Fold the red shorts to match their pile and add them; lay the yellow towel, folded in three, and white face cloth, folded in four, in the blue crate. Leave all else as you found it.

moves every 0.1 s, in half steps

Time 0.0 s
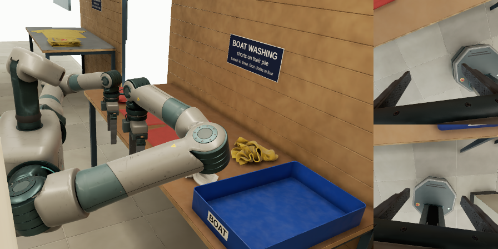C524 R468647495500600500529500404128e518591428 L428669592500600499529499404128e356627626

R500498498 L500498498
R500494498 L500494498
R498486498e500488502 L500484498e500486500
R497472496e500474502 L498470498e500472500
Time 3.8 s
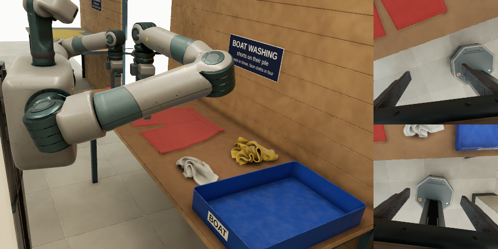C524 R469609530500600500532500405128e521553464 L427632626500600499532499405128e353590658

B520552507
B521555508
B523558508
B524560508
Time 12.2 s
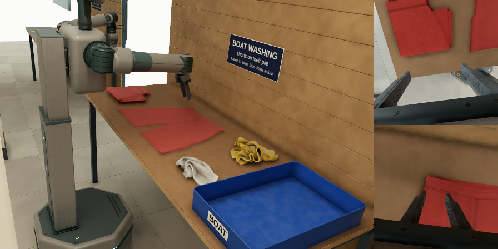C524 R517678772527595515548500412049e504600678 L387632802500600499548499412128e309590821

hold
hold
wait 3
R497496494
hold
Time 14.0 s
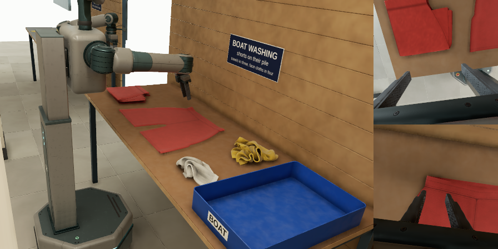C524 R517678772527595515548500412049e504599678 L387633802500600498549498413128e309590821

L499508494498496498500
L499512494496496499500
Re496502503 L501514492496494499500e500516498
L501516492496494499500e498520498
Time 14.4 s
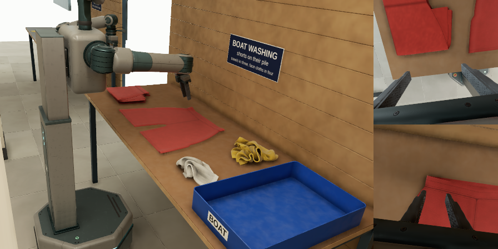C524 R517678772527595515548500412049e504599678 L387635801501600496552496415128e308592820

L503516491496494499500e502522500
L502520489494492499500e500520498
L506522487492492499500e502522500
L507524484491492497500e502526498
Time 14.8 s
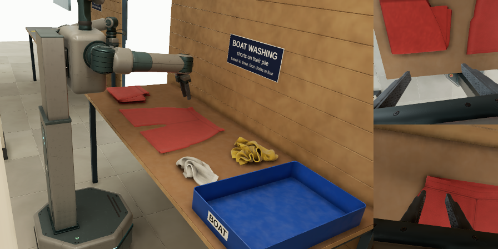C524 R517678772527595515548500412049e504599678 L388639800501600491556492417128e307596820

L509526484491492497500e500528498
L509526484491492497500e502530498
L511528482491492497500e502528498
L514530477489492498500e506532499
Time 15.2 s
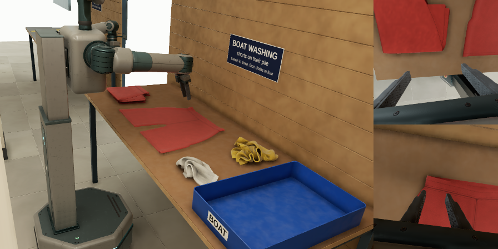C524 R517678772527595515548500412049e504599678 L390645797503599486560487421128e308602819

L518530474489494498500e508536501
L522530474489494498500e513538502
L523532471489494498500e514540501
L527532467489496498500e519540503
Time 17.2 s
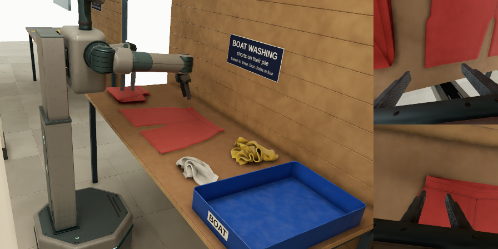C524 R517678772527595515548500412049e504599678 L420670761500592462558469425128e345624825

L522512464503508504500e565486509
L518512466505508505500e563484509
L517512471505508505500e561478509
L514512475507508505500e558474508
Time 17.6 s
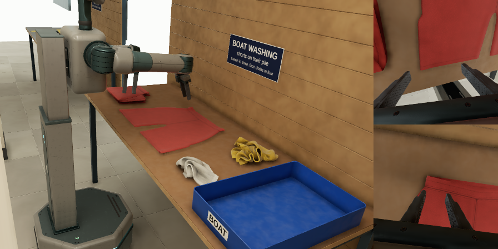C524 R517678772527595515548500412049e504599678 L424672756495593465555473421128e357622827

L511510480507508505500e554470508
L507510482509508504500e552468507
L506510487509506504500e550468505
L504510491511506504500e547466504
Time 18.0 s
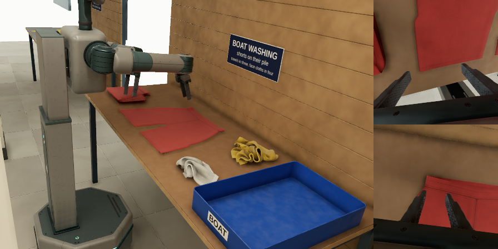C524 R517678772527595515548500412049e504599678 L425675753490595470552479417128e366616828

L503508495511504504500e545466502
L502508498511504504500e541464503
L500508502511504506500e539464503
L499506504511504504500e535462502
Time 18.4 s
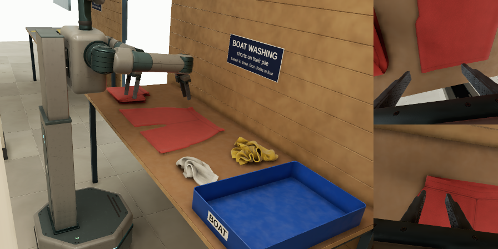C524 R517678772527595515548500412049e504599678 L426676754486596477550487414128e374610829

L499504506511504504500e529466503
L497504509511502504500e527468501
L497504509511502504500e526474499
L497504509509502503500e522474498
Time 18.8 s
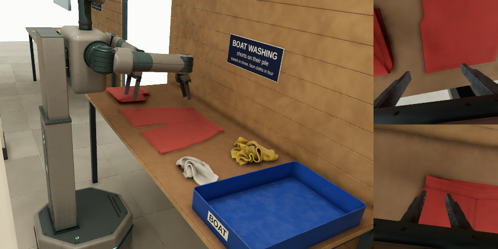C524 R517678772527595515548500412049e504599678 L425678756484597484549494413128e379604829

L497502509509502503500e520476498
L497502509507500503500e516474499
L497500507507500503500e514480499
L497500505e510484498
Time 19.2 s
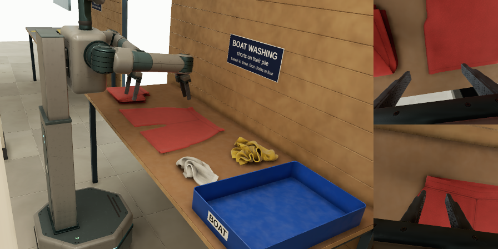C524 R517678772527595515548500412049e504599678 L425678757482598488548498413128e382599829

L496500503504500501500e510488498
L498500502
hold
L500498500502500500500
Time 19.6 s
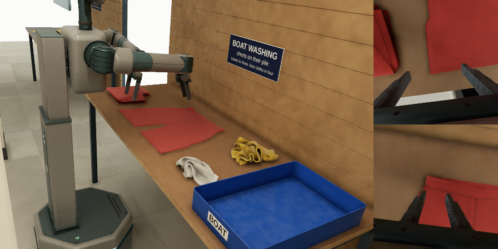C524 R517678772527595515548500412049e504599678 L425679758482598489549499413128e383598829

hold
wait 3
L497498496
L497496494
hold
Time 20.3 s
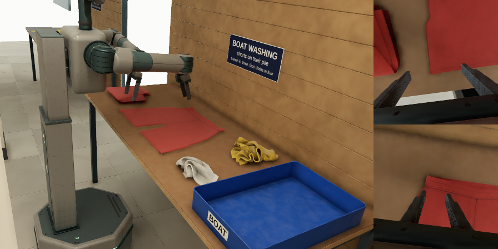C524 R517678772527595515548500412049e504599678 L425678758482598490549500413128e383597829

hold
hold
R502510500 L501510494502500498482
R505524503 L504522491505500493460
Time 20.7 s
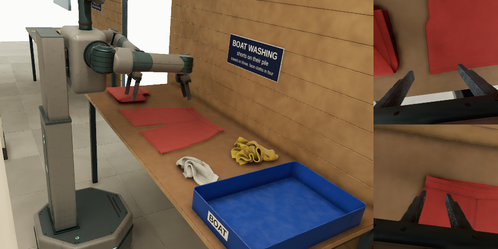C524 R517679772527595515548500412049e504600678 L425679758483598490548500413096e383598829

R509540506 L504538487508502488467
R514550508502500498500 L506548487509502484470
R514556508 L504554487509500482500
R511556506 L504556489507500482495
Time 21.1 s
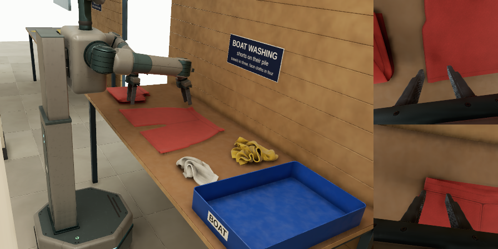C524 R520688774527595515548500412049e501605680 L426688756492600496548500412052e385603827

R509552504 L503554491508500486500
R509548503 L501550494506500489497
R508538501 L499542496504500491500e499526494
R504526499 L499532496503500493500
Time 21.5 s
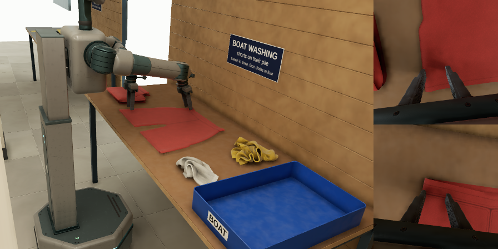C524 R521697775527595515548500412049e499610682 L426697755498600499548500412050e384610826

R502512500
L499506496502500498500
hold
R497498496
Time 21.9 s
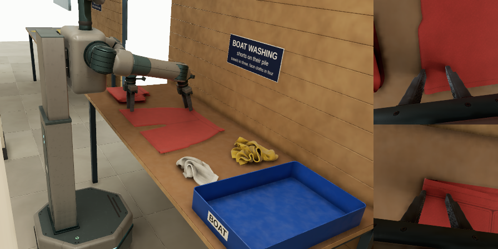C524 R522698775527595515548500413049e498612682 L426699755500600500548500412050e385612826

L500498498
hold
R500500498 L500500498
R502502498 L500502498
R502506498 L500504498
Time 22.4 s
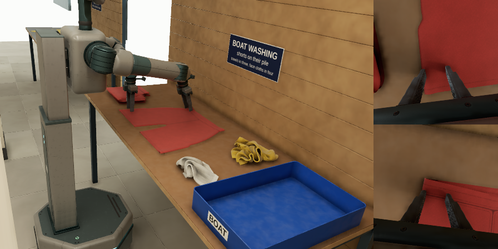C524 R522699775527595515548500412049e498612683 L426699755500600500548500412050e384612826

R502506498 L500504498
R500506498 L500506498
R500504500
R500504500 L499504496
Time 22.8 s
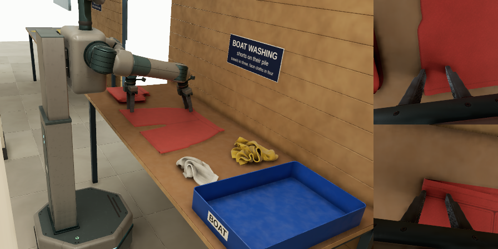C524 R522700776527595515548500412049e497613683 L426701755500600500548500412050e384613826

R502504498 L499504496
R502504498
hold
hold
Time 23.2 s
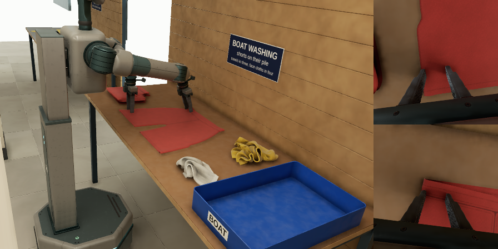C524 R522700776527595515548500413049e497613683 L426701755500600500548500412050e384613826

hold
L500502498
hold
L498502498
R502504498 L498502498
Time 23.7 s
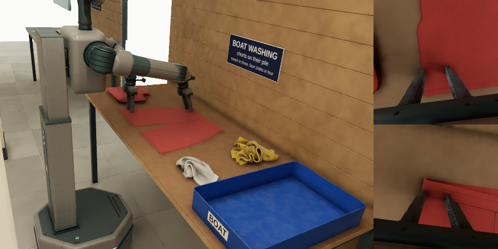C524 R522700776527595515548500413049e497613683 L426701755500600500548500412050e384613826

hold
L500504498
hold
R502504498500500500495 L500504498500500500494
R501504496 L499504496
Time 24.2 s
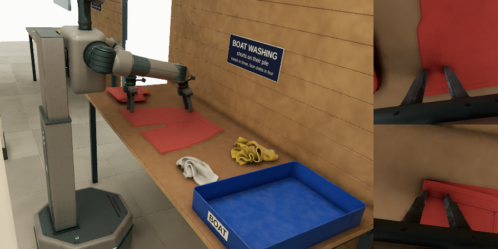C524 R522700776527595515548500413044e497613684 L426702755500600500548500412044e384613826

R503504493500500500493 L501502494500500502494
R504504491 L503504491
R506504489502500500494 L503504491500500500493
R506504487 L502504489
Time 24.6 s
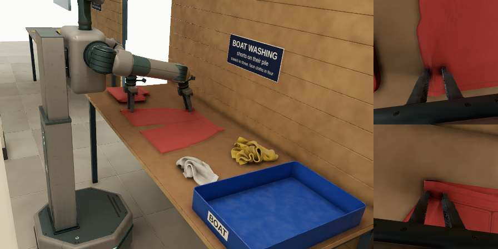C524 R523700775527595516549500413031e497613683 L427701754500600500548500412031e386614825

R506504489500502500494 L502502489500500500495
R506506489 L502504489
R504504489500500500494 L503504491500500502493
R506504489 L503504491
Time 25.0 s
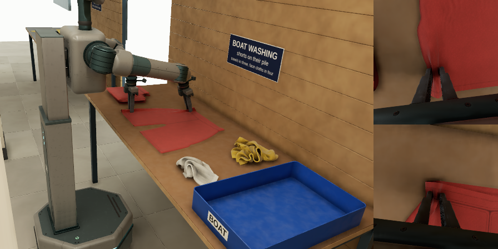C524 R523700774527595516548501412019e498613681 L428701753500600500548500412019e387614825

R506506489500500500494 L502504489500500500494
R506506489 L502504489
R506504489500500498495 L500504490500500500495
R506504487 L500504490
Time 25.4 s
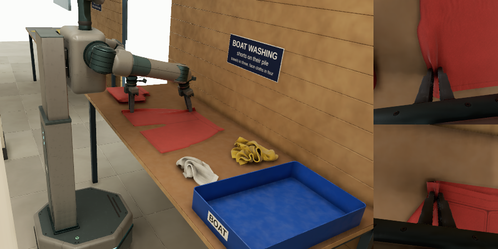C524 R524700773527595516549501413010e499613680 L428701752500600500548500412012e388615824

R508506486500500500495 L502504489500500502494
R508506486500500500495 L502504489500500502494
R506506489 L500504490500500500495
L499504492500500500495
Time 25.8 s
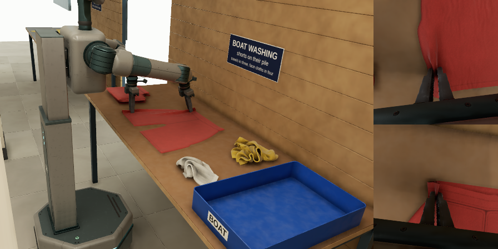C524 R524700771527595516549501413005e500613679 L429701751500600500548500412010e390615823

L497504494500500500495
R503504493498502498490
hold
L497506496
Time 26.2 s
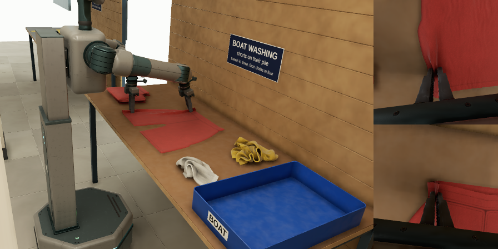C524 R525700771527595515548500412005e500613679 L429701750500600500548500412010e390615823

R503504493500500500500
hold
hold
hold
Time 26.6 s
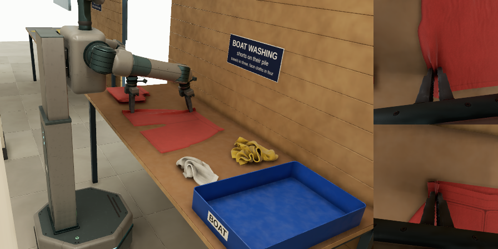C524 R525700771527595516548501412005e501613679 L429701750500600500548500412010e390615823

R503498493 L499492492498500502500
R503492493 L502478487499500504500
R503482491498500498500 L507458481499500504500
R503472491 L510444474499500506500
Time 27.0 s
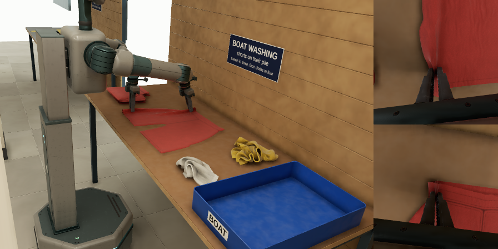C524 R525699770527595515548500412005e501612678 L430697748498600499548500412010e393614823

R503466491500500500500 L513436471497500507500
R503464491502500502500 L515436469497500509500
R503466491 L516438467500500510500
R503468491505500503500 L518440464500500510500e561460479
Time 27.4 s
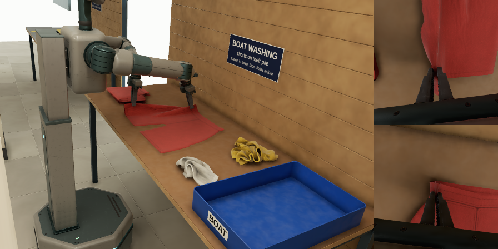C524 R525693769527595516548501412005e503608676 L433686743493600498548502412010e401608821

R503470491505500503500 L520442462500500510500
R504470489505500503500 L520444462500500510500
R502472489505500503500 L519446458502500510500
R504474489507500503500 L521450458502500510500
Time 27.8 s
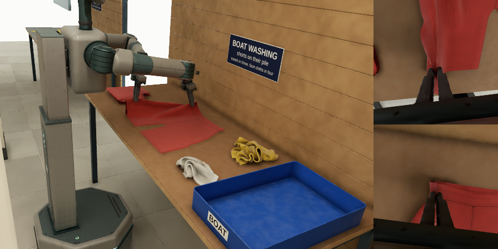C524 R526688768525595518548504412005e506606673 L436676736487599499548505412010e412602816

R506476487507500503500 L524452455504500509500
R506476487507500503500 L524454453504500509500
R506476487507500503500 L526456451504500509500
R505478485507500503500 L525458449504500509500
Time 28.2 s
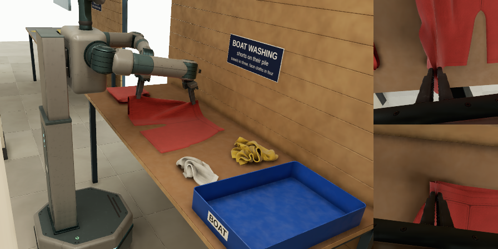C524 R527684766523595522548509413005e509604668 L441668728481598501547510413010e424596808

R505482485507500503500 L524462451501498508500
R506484487507500503500 L522466453501498506500
R504488489 L518474462501500506500
R503490491504500501500 L513482471
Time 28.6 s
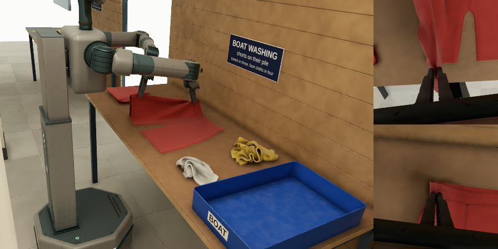C524 R529682764522594525548512413005e511603663 L445662721477597502547513413010e434593800

R501494496502500502500 L507490482
R498496498 L503494491
L500498498
hold
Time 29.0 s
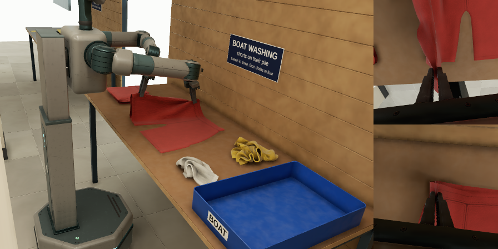C524 R529682764521594526548513413005e512603662 L446662719476597502547513413010e436592798

hold
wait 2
B500498500
B500489500
B500476500
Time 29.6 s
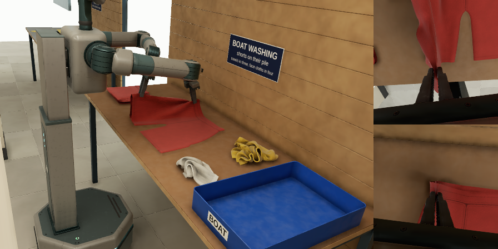C524 R529682763521594525548513413005e513603661 L446662719477597502547513413010e436592797

L503498491502500502500 B500462501
B500451500
B500443500
B501440500
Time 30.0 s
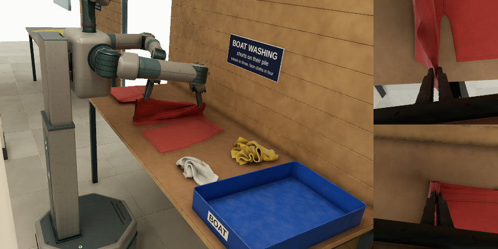C524 R539682744521594526548513413005e522603642 L457662700476597503547514413010e447592778

L496498501 B501441501
B500446501
B500454500
B500465500
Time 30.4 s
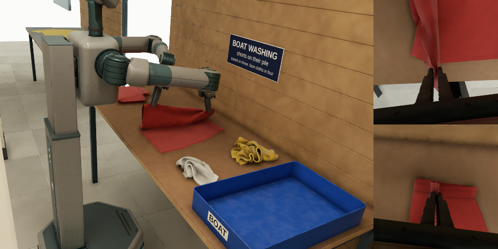C524 R551682723521594526548514413005e534603622 L468662679476597503547515413010e458592758

B500478500
hold
hold
hold
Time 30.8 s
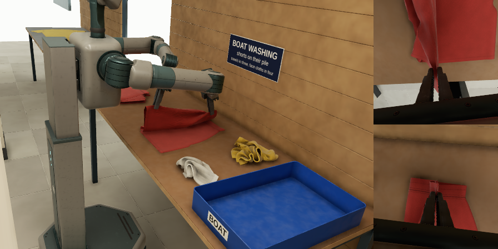C524 R553682719521594526548514413005e536603618 L471662674476597503547514413010e460592753

hold
hold
hold
hold
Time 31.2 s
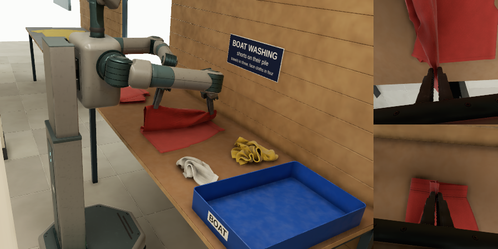C524 R553682719521594526548513413005e536603618 L470662675476597503547514413010e460592753

hold
hold
hold
hold
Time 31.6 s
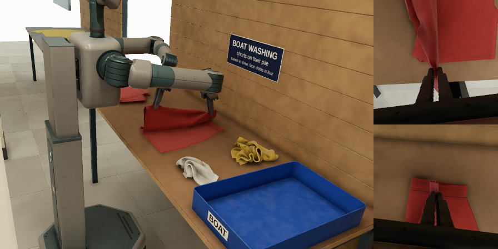C524 R553682719521594526548513413005e536603618 L470662675476597503547514413010e460592753

hold
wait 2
L499498496
R499498496504500501500 L504502489502500500500
R501500494507500505500 L510504478506500501500
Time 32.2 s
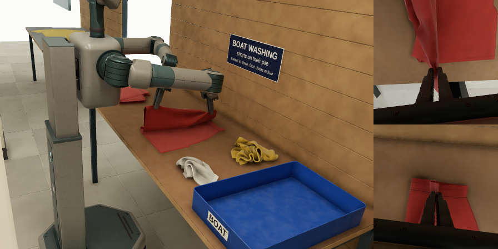C524 R553682719520594527548514413005e537603617 L471662674476597503548515413010e461592752

R502504489511500506500 L516510467510502500500
R504506487516500509500 L521512458513502502500
R502506487518500509500 L524518453514502501500
R502506487518500511500 L524520453514500501500
